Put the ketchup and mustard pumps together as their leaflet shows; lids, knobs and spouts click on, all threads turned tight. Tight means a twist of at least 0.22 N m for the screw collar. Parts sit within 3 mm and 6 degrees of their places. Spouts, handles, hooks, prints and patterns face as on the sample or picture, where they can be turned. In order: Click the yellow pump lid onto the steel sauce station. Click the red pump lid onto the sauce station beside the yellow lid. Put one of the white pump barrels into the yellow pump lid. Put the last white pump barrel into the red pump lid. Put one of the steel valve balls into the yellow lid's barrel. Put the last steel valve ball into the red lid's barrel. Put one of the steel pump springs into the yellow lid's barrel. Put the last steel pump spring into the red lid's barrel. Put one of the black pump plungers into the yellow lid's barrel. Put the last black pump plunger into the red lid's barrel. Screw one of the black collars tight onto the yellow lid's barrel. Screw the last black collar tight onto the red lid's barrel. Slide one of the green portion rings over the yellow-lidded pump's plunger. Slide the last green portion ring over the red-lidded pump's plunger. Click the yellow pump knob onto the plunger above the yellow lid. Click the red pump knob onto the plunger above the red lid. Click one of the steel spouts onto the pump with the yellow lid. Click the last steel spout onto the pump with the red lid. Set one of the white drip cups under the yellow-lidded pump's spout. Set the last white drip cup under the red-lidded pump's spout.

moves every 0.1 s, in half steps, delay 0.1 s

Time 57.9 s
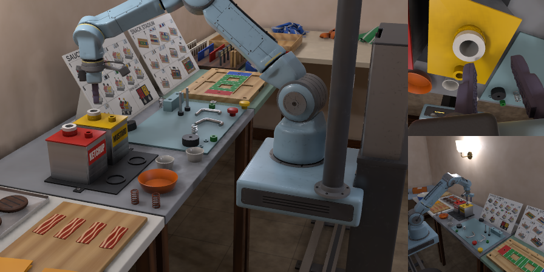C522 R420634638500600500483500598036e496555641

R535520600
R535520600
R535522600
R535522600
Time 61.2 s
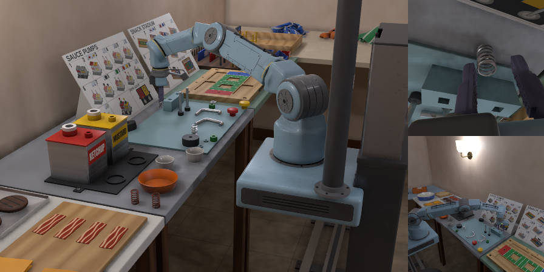C522 R458671747500600500482500598036e513598691

hold
R500500500
R500500500500500500464
R500500500
hold
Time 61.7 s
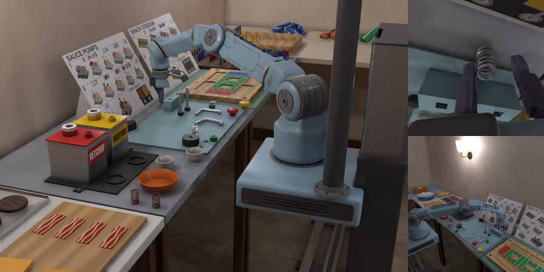C522 R458672748500600500482500598036e513599691

hold
hold
hold
R498496499
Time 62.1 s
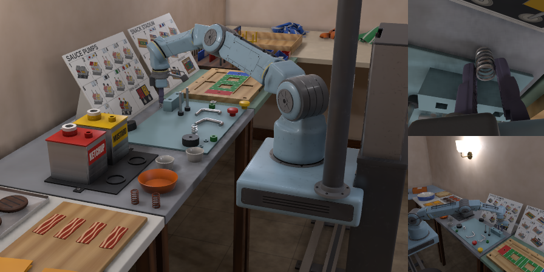C522 R458672748500600500482500598020e513599691

R498484493e510486501
R495470485
R486462458
R474462430
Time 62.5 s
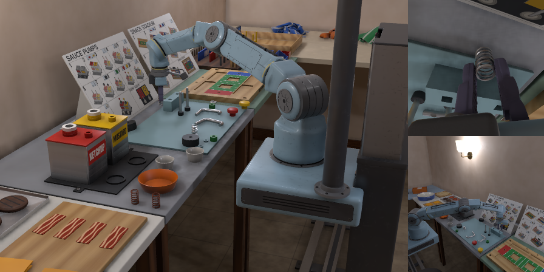C522 R457669746500600500482500598020e514596691

R468462409
R466464402
R463466399
R463466399500500500500
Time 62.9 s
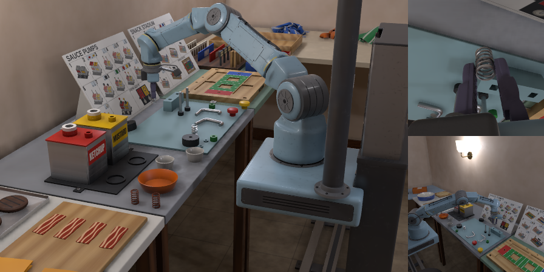C522 R451661728500600500482500598020e515580685

R463466399
R463466399e489454458
R463466399e487460460
R465466400e486462456
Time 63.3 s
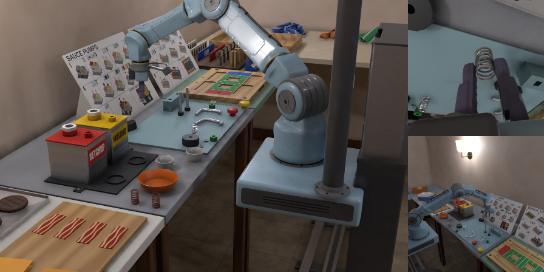C522 R443653706500600500483500598020e512568675

R463464399e481464452
R465464400e481468452
R463464399e479470450
R463466399e479476450
